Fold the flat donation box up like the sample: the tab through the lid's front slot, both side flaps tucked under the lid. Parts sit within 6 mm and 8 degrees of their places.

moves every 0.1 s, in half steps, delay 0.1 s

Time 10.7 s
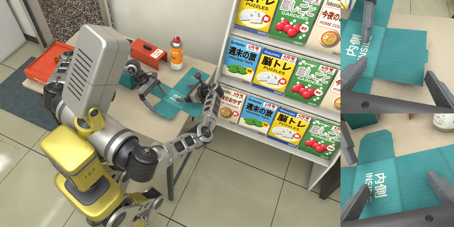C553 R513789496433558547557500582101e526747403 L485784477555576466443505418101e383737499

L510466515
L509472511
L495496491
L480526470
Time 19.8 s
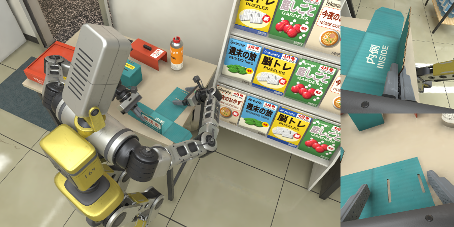C553 R509789491431556547559504581101e530751395 L468782448562564455442500419001e365738494

R495486494
R495472497
R492464494
R490460490
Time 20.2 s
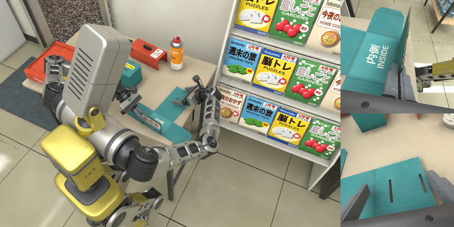C553 R509786490431556547559505581102e532750394 L467782448562564455441499419001e365738494

R489460486
R486464483
R490472485
R519498495
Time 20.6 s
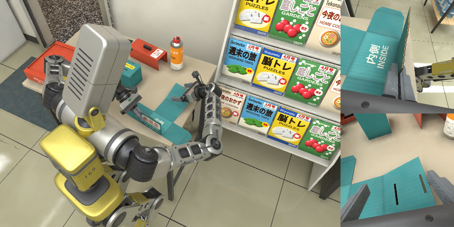C553 R507778488432556547559505581102e535748390 L467782448562564454441499419001e365738494

R552528504
R561556499
R551566489
R530546489
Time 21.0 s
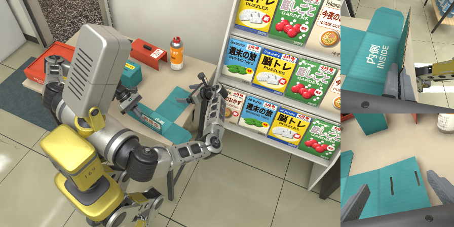C553 R515783487431556546558505581101e534748392 L468782448562564455441499419001e365738494

R509516498
hold
hold
R497500490
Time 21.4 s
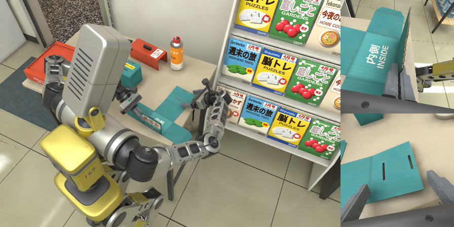C553 R519789486431556546558506581101e533749393 L468782448562564455441499419001e365738494

R492500484499502498500
R490496485
R491488489
R492476491
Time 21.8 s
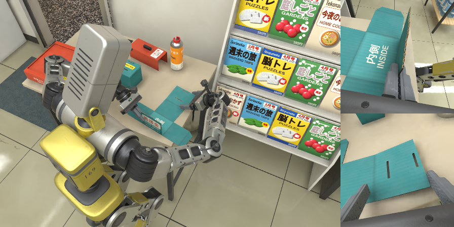C553 R518788483432556546559505580101e535750389 L468782448562564455441500419001e365738494

R490462488
R485454484
R484456480
R481460477
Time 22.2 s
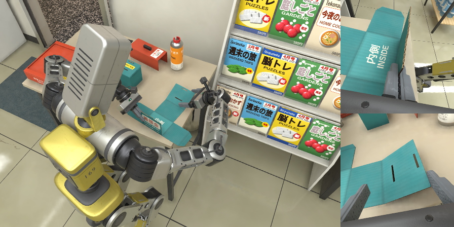C553 R516781481432556547560505580102e538748385 L467782448562564454441499419001e365738494

R478464474498498501468
R480482475501498502500
R484502480504498499460
R490514488505500496468
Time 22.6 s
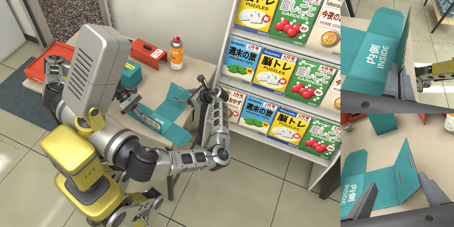C553 R512773476432556547559505581070e541747379 L467782448562564454441499419001e365738494

R494520492503500497461
R497522497503500497500
R499522498
R500518500502500499500
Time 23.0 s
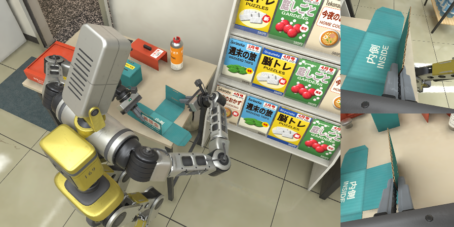C553 R511777474433556548559501581005e541749375 L467782448562564454441499419001e365738494

R500512500
R500506500
hold
hold
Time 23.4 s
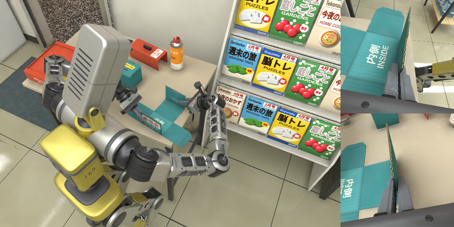C553 R510780474433556549559500581005e540750375 L467782448562564454441499419001e365738494

R500500500500500500497
hold
R500498500502500499500
R496486495514500491500
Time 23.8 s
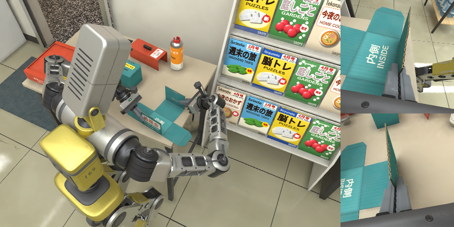C553 R510780474433556549559500581001e540750375 L468782448562564454441499419001e365738494

R493474488524500483500
R489468483531500477500
R488470482531498477500
R485474481531498477500
